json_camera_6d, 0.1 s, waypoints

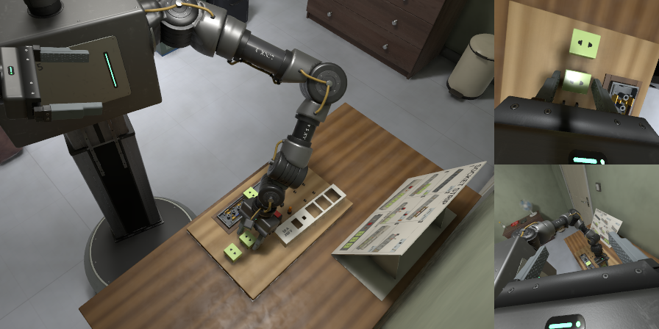R -262 -136 658, 87 -11 48, 36 81 -46, 110. L 4 221 1200, -31 74 60, -69 -61 40, 57. Camera 1157, 3 -58 -81
{"right": {"position": [-0.262, -0.136, 0.658], "rotation": [0.333, -0.574, -0.748, 0.358, 0.811, -0.463], "gripper": 0.110}, "left": {"position": [0.004, 0.221, 1.200], "rotation": [-0.657, 0.292, -0.695, -0.689, -0.607, 0.396], "gripper": 0.057}}

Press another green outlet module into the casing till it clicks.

{"right": {"position": [-0.262, -0.137, 0.658], "rotation": [0.333, -0.574, -0.748, 0.358, 0.811, -0.463], "gripper": 0.110}, "left": {"position": [0.004, 0.220, 1.200], "rotation": [-0.650, 0.293, -0.701, -0.694, -0.604, 0.391], "gripper": 0.021}}
